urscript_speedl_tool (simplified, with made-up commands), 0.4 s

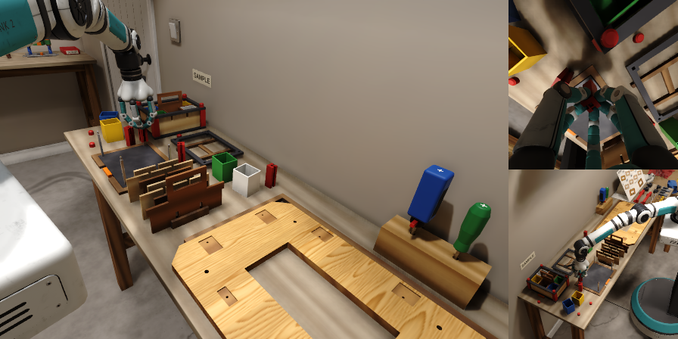R -344 391 922, 7 100 4, 65 -1 -76, 15, tips 0 -20 145, 14 -4 145, 8 11 145, -6 11 145, -15 -5 145. Base. Camera 484, 3 51 86, 100 -7 0

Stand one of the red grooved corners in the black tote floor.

speedl(in_tool([-0.004, 0.000, 0.037, 0.00, 0.00, 0.00]), a=5)
rq_move(229)
set_thumb([0.000, 0.000, 0.000])
set_index([0.000, 0.000, 0.000])
set_middle([0.000, 0.000, 0.000])
set_ring([0.000, 0.000, 0.000])
set_little([0.000, 0.000, 0.000])
set_base([0.000, 0.000, 0.000])
